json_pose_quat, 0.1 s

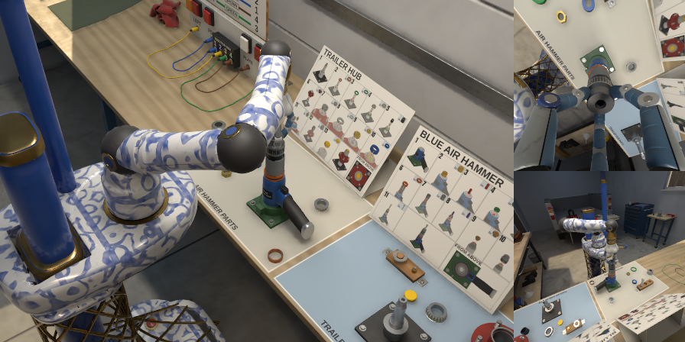R 439 -66 270, 3 1 -100, 51 -86 1, 33, tips 0 -23 146, 23 12 146, -22 13 146. Base. Camera -284 -983 1231, 43 59 -68, 81 -58 0
{"arm": {"position": [0.439, -0.066, 0.270], "rotation": [0.001, 0.964, 0.264, 0.015], "gripper": 0.033, "thumb": [0.000, -0.023, 0.146], "index": [0.023, 0.012, 0.146], "middle": [-0.022, 0.013, 0.146]}, "base": [0.000, 0.000, 0.000]}

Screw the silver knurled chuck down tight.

{"arm": {"position": [0.439, -0.066, 0.271], "rotation": [-0.003, 0.999, 0.032, 0.017], "gripper": 0.018, "thumb": [0.000, -0.010, 0.140], "index": [0.005, 0.003, 0.138], "middle": [-0.006, 0.003, 0.138]}}
